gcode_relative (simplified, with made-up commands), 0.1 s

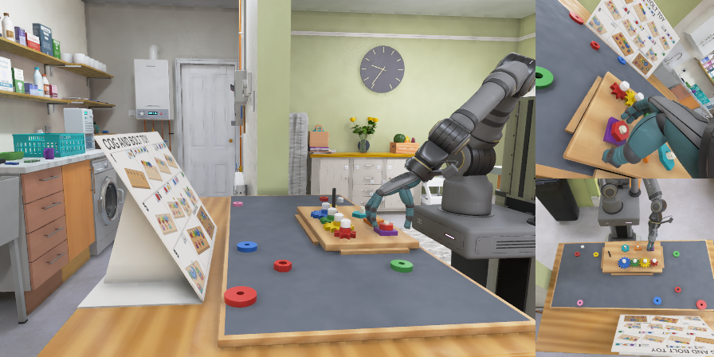R 410 254 58, 0 0 -100, 94 -33 0, 56, tips 13 5 104, 18 72 106, 4 75 105. Base. Camera 753 986 265, -10 -98 -14, -100 10 1

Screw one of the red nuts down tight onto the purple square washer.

G91 G1 X0.0 Y0.0 Z0.0 A0.0 B0.0 C0.0 S55.5
